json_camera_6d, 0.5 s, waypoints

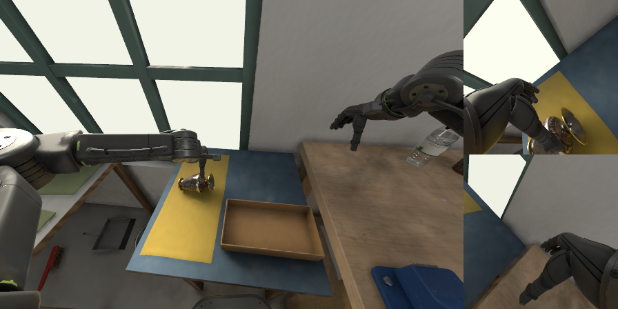R 315 -52 436, 0 73 68, -4 -68 73, 81, tips 13 -10 103, 18 89 104, 3 90 105, -11 90 102, -24 88 86. L -101 43 572, 2 73 68, 0 68 -73, 81, tips 13 12 102, 16 -91 103, 3 -72 102, -10 -79 102, -23 -84 87. Base. Camera 542, 0 -73 -69
{"right": {"position": [0.315, -0.052, 0.436], "rotation": [-0.999, 0.026, -0.028, -0.038, -0.683, 0.729], "gripper": 0.081, "thumb": [0.013, -0.010, 0.103], "index": [0.018, 0.089, 0.104], "middle": [0.003, 0.090, 0.105], "ring": [-0.011, 0.090, 0.102], "little": [-0.024, 0.088, 0.086]}, "left": {"position": [-0.101, 0.043, 0.572], "rotation": [1.000, -0.015, -0.013, 0.001, 0.684, -0.730], "gripper": 0.081, "thumb": [0.013, 0.012, 0.102], "index": [0.016, -0.091, 0.103], "middle": [0.003, -0.072, 0.102], "ring": [-0.010, -0.079, 0.102], "little": [-0.023, -0.084, 0.087]}, "base": [0.000, 0.000, 0.000]}

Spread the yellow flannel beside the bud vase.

{"right": {"position": [0.315, -0.052, 0.436], "rotation": [-0.999, 0.025, -0.028, -0.038, -0.683, 0.730], "gripper": 0.081, "thumb": [0.013, -0.010, 0.103], "index": [0.018, 0.089, 0.104], "middle": [0.003, 0.090, 0.105], "ring": [-0.011, 0.090, 0.102], "little": [-0.024, 0.088, 0.086]}, "left": {"position": [-0.101, 0.043, 0.572], "rotation": [1.000, -0.015, -0.013, 0.001, 0.684, -0.730], "gripper": 0.061, "thumb": [0.013, 0.011, 0.103], "index": [0.013, -0.089, 0.103], "middle": [0.005, -0.037, 0.062], "ring": [-0.008, -0.033, 0.057], "little": [-0.018, -0.033, 0.053]}, "base": [0.000, 0.000, 0.000]}
